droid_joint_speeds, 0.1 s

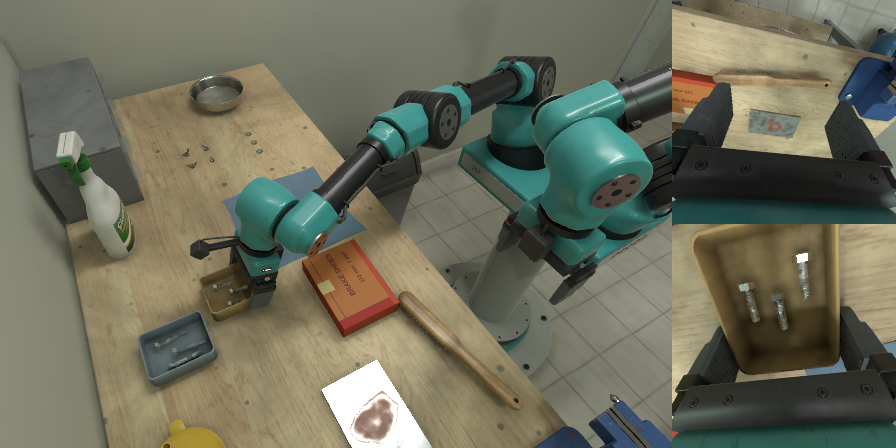R joints -18 78 27 -27 66 26, 897 -40 25, 29 -1 -96, -3 -100 1, 94. L joints -12 18 102 -22 66 21, 559 274 223, 0 0 -100, 0 100 0, 94. Camera 1002 437 732, -35 -56 -76, -86 51 2

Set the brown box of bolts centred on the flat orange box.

[0.00, 0.00, 0.00, 0.01, -0.01, -0.05, 0.03, 0.00, 0.00, 0.00, 0.00, 0.00, 0.00, 0.00]
